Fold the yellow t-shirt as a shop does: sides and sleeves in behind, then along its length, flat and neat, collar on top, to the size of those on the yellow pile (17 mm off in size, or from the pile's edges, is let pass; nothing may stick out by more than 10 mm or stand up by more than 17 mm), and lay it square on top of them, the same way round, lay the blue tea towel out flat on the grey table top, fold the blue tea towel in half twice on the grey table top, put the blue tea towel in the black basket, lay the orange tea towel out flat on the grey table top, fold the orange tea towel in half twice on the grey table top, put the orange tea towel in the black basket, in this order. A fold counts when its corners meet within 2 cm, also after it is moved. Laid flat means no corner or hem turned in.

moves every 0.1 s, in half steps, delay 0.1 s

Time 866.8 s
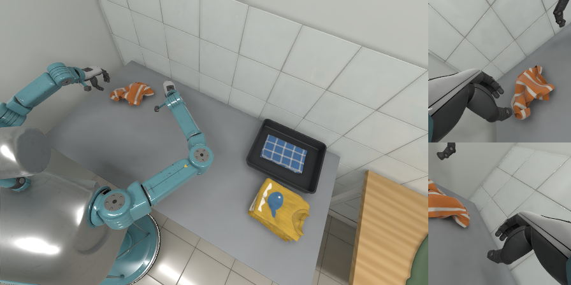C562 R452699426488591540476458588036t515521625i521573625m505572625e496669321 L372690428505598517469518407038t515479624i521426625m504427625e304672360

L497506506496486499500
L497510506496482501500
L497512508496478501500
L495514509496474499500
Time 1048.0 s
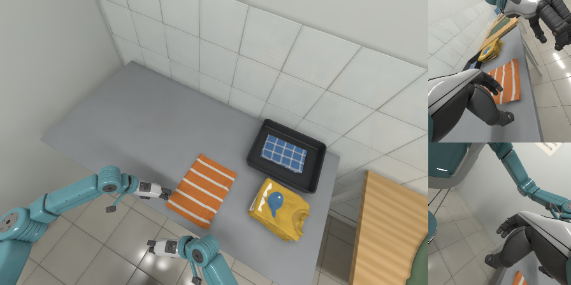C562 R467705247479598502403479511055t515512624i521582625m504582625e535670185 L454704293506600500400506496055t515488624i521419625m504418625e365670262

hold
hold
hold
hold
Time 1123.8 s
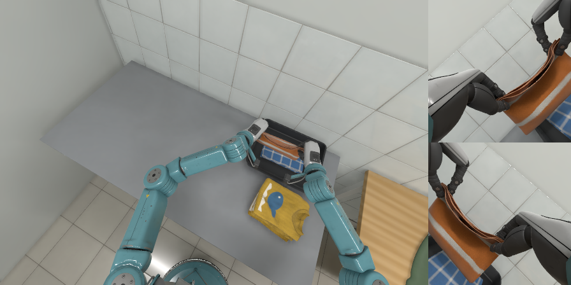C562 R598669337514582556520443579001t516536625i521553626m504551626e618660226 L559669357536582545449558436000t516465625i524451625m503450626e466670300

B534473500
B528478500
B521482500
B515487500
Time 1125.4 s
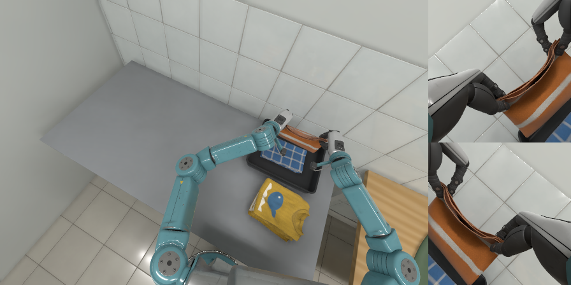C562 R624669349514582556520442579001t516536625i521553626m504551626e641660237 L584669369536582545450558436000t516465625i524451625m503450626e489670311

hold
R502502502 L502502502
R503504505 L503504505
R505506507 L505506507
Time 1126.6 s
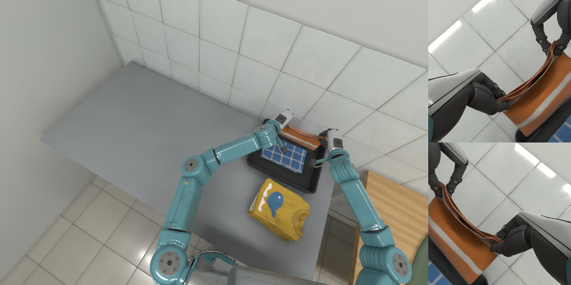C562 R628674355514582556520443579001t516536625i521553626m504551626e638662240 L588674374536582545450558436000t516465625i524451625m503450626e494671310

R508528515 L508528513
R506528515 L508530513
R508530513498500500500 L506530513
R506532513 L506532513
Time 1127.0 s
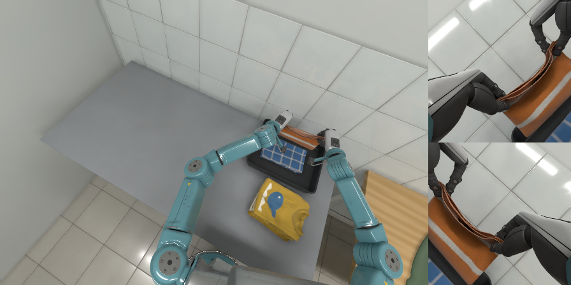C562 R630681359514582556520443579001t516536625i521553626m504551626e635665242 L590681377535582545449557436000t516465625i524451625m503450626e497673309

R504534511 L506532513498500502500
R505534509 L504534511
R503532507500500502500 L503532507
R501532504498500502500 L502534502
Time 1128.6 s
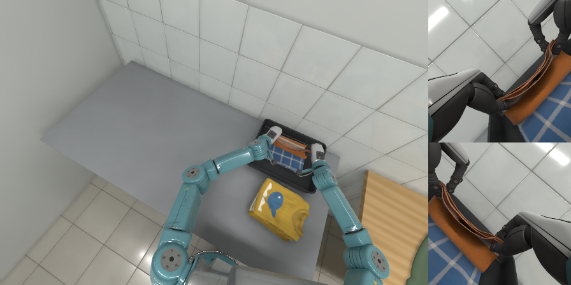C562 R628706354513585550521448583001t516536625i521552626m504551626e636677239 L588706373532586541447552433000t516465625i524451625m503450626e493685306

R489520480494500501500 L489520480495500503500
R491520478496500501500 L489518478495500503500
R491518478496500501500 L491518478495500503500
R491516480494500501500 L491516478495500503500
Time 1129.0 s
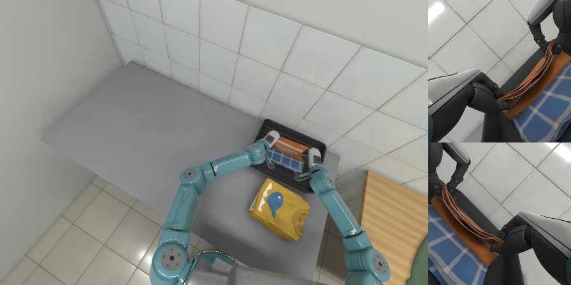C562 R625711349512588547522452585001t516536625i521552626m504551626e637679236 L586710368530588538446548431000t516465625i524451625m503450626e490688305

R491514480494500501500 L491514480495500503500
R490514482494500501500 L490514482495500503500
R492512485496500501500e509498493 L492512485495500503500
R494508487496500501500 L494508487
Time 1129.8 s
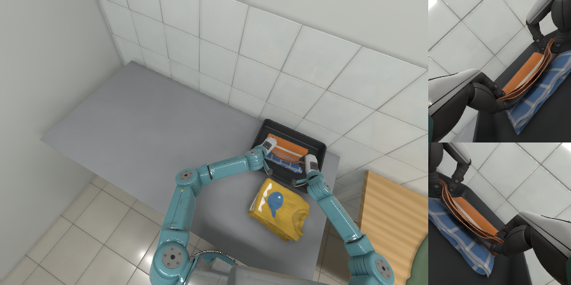C562 R622715343511590542522457588001t516536625i521552626m504551626e640680233 L582715361526590533444543429000t516465625i524451625m503450626e487691304

hold
hold
hold
hold
hold
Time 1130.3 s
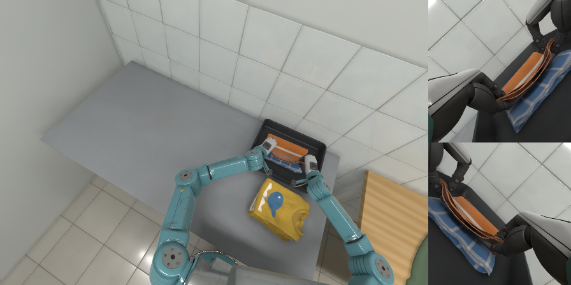C562 R622715342511591541522458588001t516536625i521552626m504551626e640680234 L582715361526591533444542429000t516465625i524451625m503450626e486691304

R498500498
hold
hold
hold
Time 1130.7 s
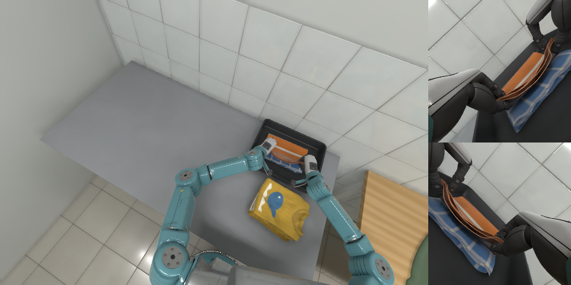C562 R621715342511591541522458588001t516536625i521552626m504551626e640680233 L582715361526591533444542429000t516465625i524451625m503450626e487691304

R500502500 L498502498
R500504500498500502500 L498504498498500502500
R500506498 L498504498
R500504498 L498504498498500502500
hold
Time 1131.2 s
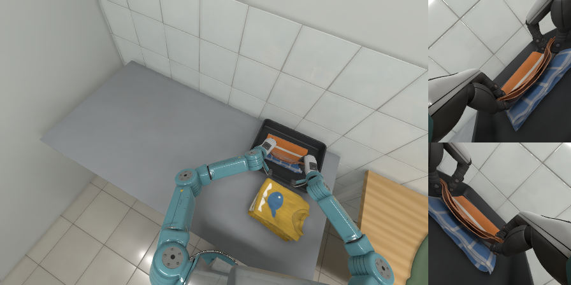C562 R621716342510591540523459588001t516536625i521552626m504551626e640681233 L582716360526591532444541428000t516465625i524451625m503450626e486691304

hold
L500500500
hold
Rt500513496
R500500500498500502500t500507498i500498499m500501499 Lt500485495i497505498m501501498
R498500498t500495499i500511500m500513500 L498500498500500502500t499501498i498490501m501488500
R497500495496500501500t499487499i500513499m500520500 L499500496497500504500t499512499i499480501m501482500
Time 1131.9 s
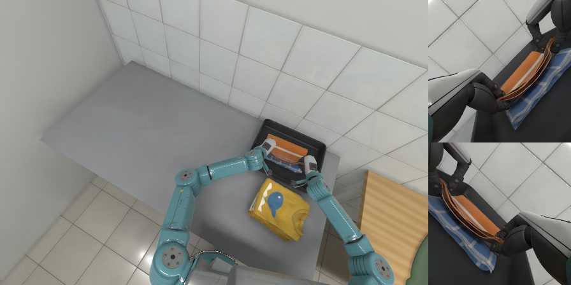C562 R621716342510591539523459589001t516536625i521553626m504552626e640681233 L582716360525591532444541428000t516465625i523451625m503450626e486691304

R497500493494500501500t499484499i500519499m500515499 L497500495495500503500t499515499i499478500m501485499
R497500493494500501500t499488499i500513499m500511499 L497500493495502503500i499482499m500486499
R495500493492500501500t500495500 L497498493495502505500t500506500i499492499m500493500
R495500493492500501500i500502500 L497498492493500505500i500498499
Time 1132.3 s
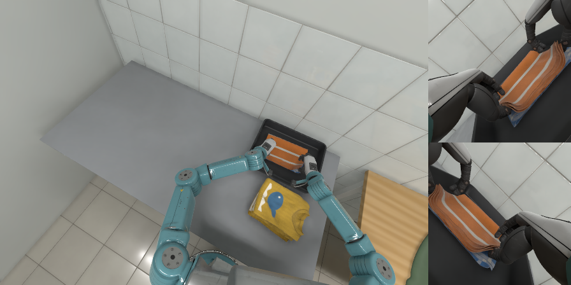C562 R621717340509593536523463590033t515522624i521570625m504570625e640680234 L581717359523593529442537427032t515477624i521429626m504432625e486690305

R495500493492500503500 L497498492493500505500
R497500492492500503500 L497500492493500507500i500501500e503486507
R497498492490500502500 L497500492491500507500e503484507
R497500493490500502500 L497500493491500505500t500499500
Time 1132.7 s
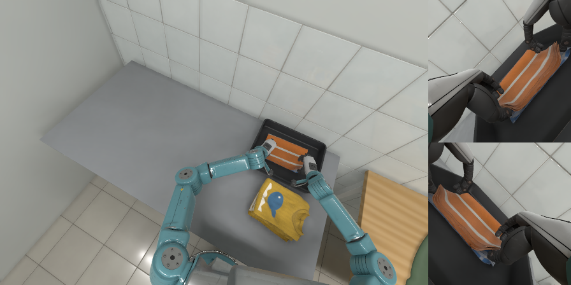C562 R620717339508595531524468592036t515521625i521572625m504573625e640678234 L580716357520595525441532426037t515479624i521427625m504428625e487688306

R495500493492498503500 L497502493493500505500
R497502493492500503500 L497502493493500507500
R497500493490500502500 L497500493493500507500
R495500493490500502500 L497498492493500505500
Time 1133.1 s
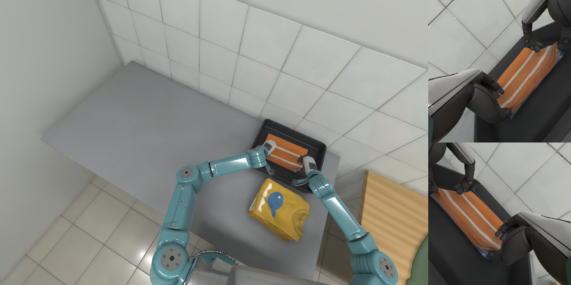C562 R619717337505597523524476594036t515521625i521572625m504573625e640676235 L579717355515597519440524424036t515479624i521428625m504428625e488686306

R495500491492500501500 L497500492493500505500
R497500493494500501500 L497500493493500505500
R497500495494500501500 L497502495493500505500
R499500496496500501500 L499500496
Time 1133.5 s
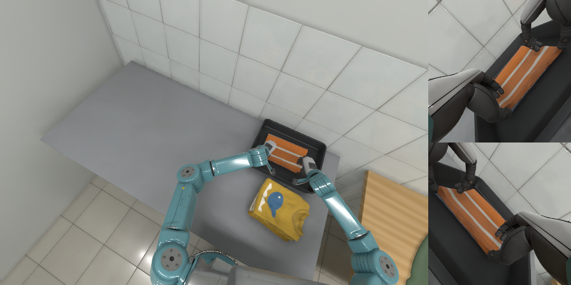C562 R618717335504598517524482595036t515521625i521572625m504573625e640675236 L578717353511598514439518423036t515478624i521428625m504428625e489685307

R498500498498500502500 L498500498498500502500
L500500498
L500500500
hold
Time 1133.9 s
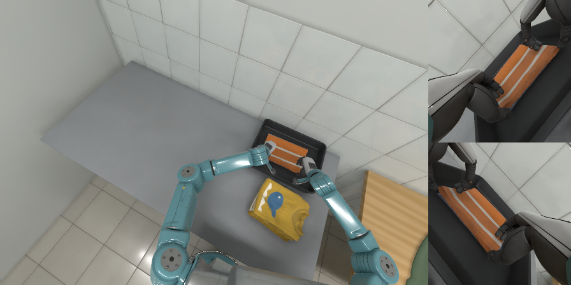C562 R618717334503599515524485596036t515521625i521572625m504573625e639675236 L578717353509599512438515423036t515478624i521428625m504428625e489685307

hold
R500494498498500500500t500495500i500505500m500505500 L500494500t500506500i500494500m500494500
R498488498t500493500i500507500m500507500 L498488498t500507500i500493500m500493500
R498478500496500499500 L498478498498500502500
R500474500 L500474500495498503500
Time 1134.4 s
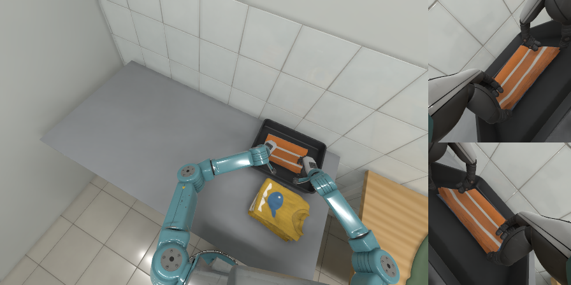C562 R617715334503599514524486596046t515517625i521577625m504578625e639674236 L578715352509599512438515423046t515483624i521422625m504422626e489684307

R501472504496500501500 L504472503495498503500
R501472506496500501500e494474511 L507472505495500503500
R500472512496500501500 L509472509
R502472514496500501500 L509474509498500502500
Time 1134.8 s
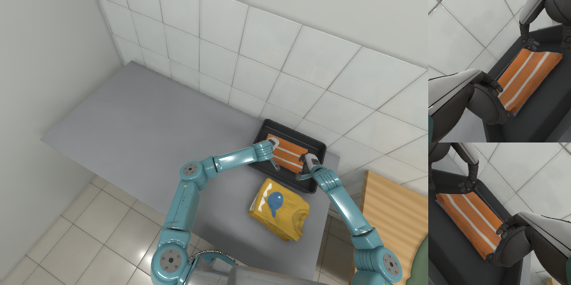C562 R617709335503599511524489596050t515514625i521579625m504580625e639670238 L579709353507599509439511422049t515485624i521421625m504421626e492680308

R502480512496500501500 L509480509498500502500
R502484510 L507484509498500502500
R501492506 L505490505
hold
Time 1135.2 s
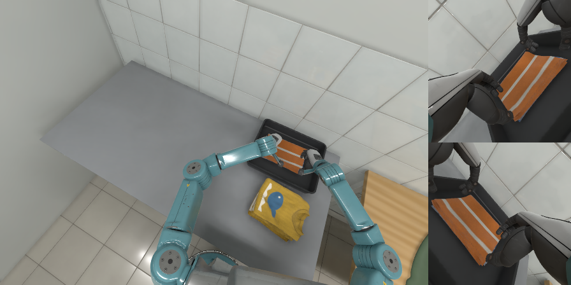C562 R618705337502600508524491597050t515514625i521579625m504580625e636667241 L580705355506600507438509422049t515485624i521421625m504421626e495676308

hold
hold
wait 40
R502494500t500495500i500505500m500504500 L498494500t500505500i500495500m500495500
R502484498t500490500i500510500m500510500 L498484500t500511500i500489500m500490500
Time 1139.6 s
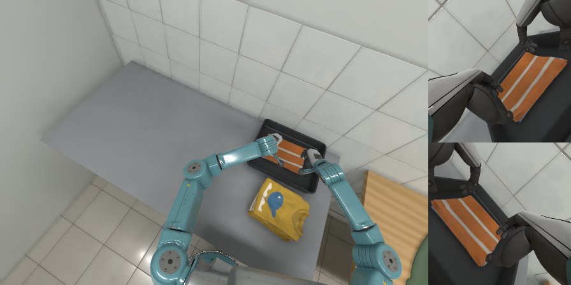C562 R618705338502600509524491597050t515514625i521579625m504580625e636666241 L581705355506600507438509422050t515485624i521421625m504421626e496676308

R501468496504500499500t500485500i500515500m500515500 L496468499502500498500t500516500i500485500m500485500
R501456492507500497500t501482500i500516500m500517500 L494456499505500497500t500518500i500484500m500483500
R502450488507500497500t501482498i500517499m500518500 L492450497507500495500t500518499i500483499m500482500
R502448486506500499500 L491448495507500495500
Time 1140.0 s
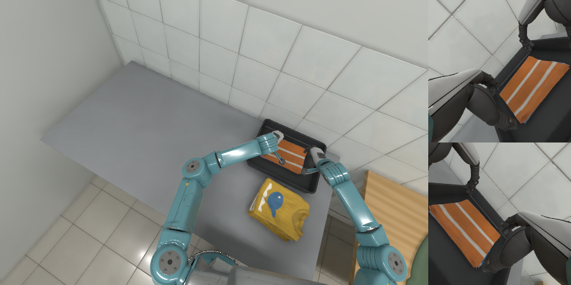C562 R618698336504599512524488596086t515496625i521597626m504597625e638664240 L580698355508599509439512422086t515504625i521403626m504403626e495674309

R500448486508500499500 L489450494507500495500
R499452482508500497500 L487450492507500495500e481480507
R497454477508500497500 L486454488507500495500
R498454475510500498500 L480456483507500495500
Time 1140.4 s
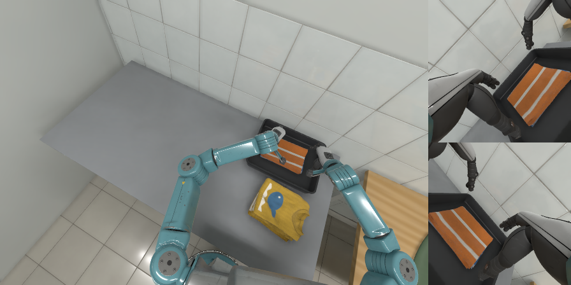C562 R618687333505598518524482595096t515488623i521605624m504606625e641661237 L577687354512598515439519423096t515512623i521394624m504394626e491671310

R496458471510500498500e524484475 L479458479509500493500
R495462465510500498500 L476460474509500493500
R491464462508500497500 L474464472507500493500
R491468462508500499500 L476468472507500495500
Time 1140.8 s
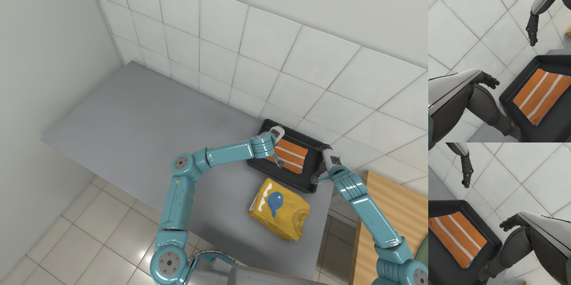C562 R618679328507597525524474594096t515488623i521605624m504606625e646658232 L573679350516597520440526424096t515512623i521394624m504394626e485670312

R494478473506500499500 L481478479505500497500
R498488484 L488488486502500498500
R499494494 L495496495
R500498498500500500500
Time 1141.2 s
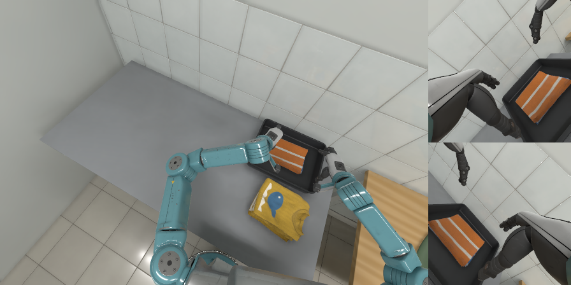C562 R616674322508595529523470592096t515488623i521605624m504606625e649657228 L569674345519595524441531425096t515512623i521394624m504394626e481669312

hold
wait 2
B499500500
B494500500
B485500500
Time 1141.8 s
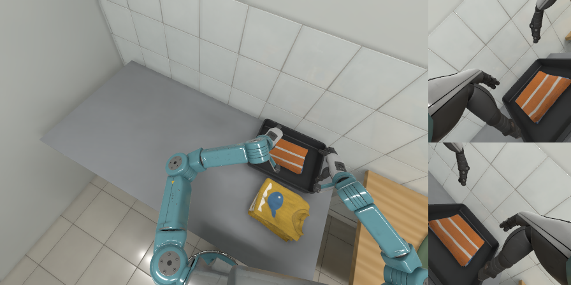C562 R616674321508595529523470592096t515488623i521605624m504606625e649657228 L569674345519595524441530425096t515512623i521394624m504394626e481669312

B474500500
L499496496 B464500500
B455500500
B448500500
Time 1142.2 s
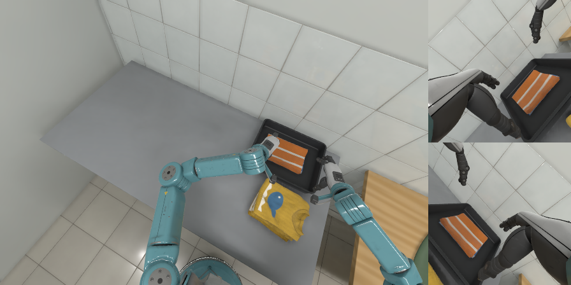C562 R611674310508595529523470592096t515488623i521605624m504606625e644657219 L563674333519595524441530425096t515512623i521394624m504394626e476669302

B442500500
B438500500
B435500500
B435500500
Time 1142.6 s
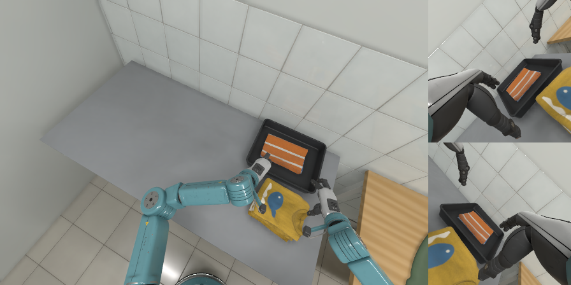C562 R599674286508595529523469592096t515488623i521605624m504606625e633657196 L552674310519595524441530425096t515512623i521394624m504394626e465669280

B436500500
B438500500
B443500501
B449499501
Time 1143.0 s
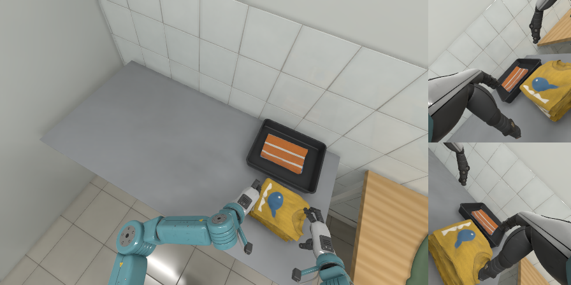C562 R586673261508595530523469592096t515488623i521605624m504606625e621657170 L539673284519595524441530425096t515512623i521394624m504394626e452669254

B457499500
B465500500
B475500500
B486500500
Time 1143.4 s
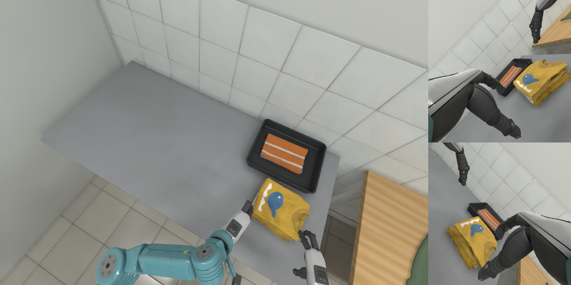C562 R579673244508595530523469592096t515488623i521605624m504606625e612657153 L531673268519595524441531425096t515512623i521394624m504394626e444669236

hold
hold
hold
hold
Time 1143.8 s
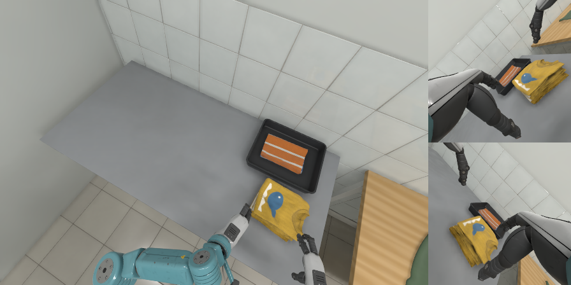C562 R578674243508595529523470592096t515488623i521605624m504606625e610657149 L530674266519595524441530425096t515512623i521394624m504394626e442669233

hold
hold
hold
hold
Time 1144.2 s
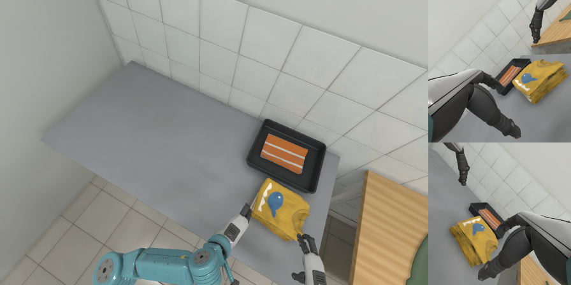C562 R578674243508595529523469592096t515488623i521605624m504606625e610657149 L530674266519595524441530425096t515512623i521394624m504394626e442669233

hold
hold
hold
hold
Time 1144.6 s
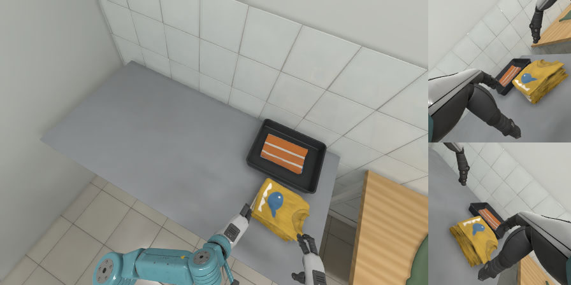C562 R578673243508595530523469592096t515488623i521605624m504606625e610657149 L530674266519595524441530425096t515512623i521394624m504394626e442669233

done
